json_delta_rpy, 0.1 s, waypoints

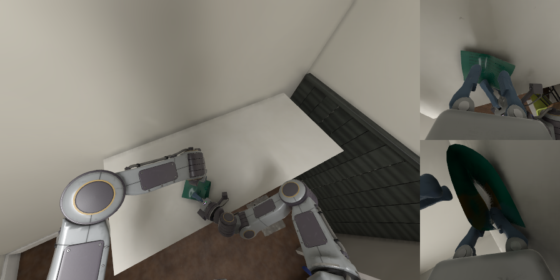R 323 45 938, 65 63 -42, -30 -29 -91, 1. L 387 28 992, 0 0 -100, -37 -93 0, 31. Base. Head -6 60. Camera 226 -7 1602, 49 -5 -87, -10 -99 0

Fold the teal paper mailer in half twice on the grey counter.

{"right": {"position": {"x": -1.0, "y": 0.6, "z": -2.5}, "rotation": {"roll": -0.1, "pitch": 0.2, "yaw": 0.0}, "grip": 0.00}, "left": {"position": {"x": 0.0, "y": 0.0, "z": -2.0}, "rotation": {"roll": 0.0, "pitch": 0.0, "yaw": 0.7}}, "base": {"forward": 0.3, "left": 0.3, "turn_left": 0.0}, "head": {"pan": -0.1, "tilt": 0.0}}
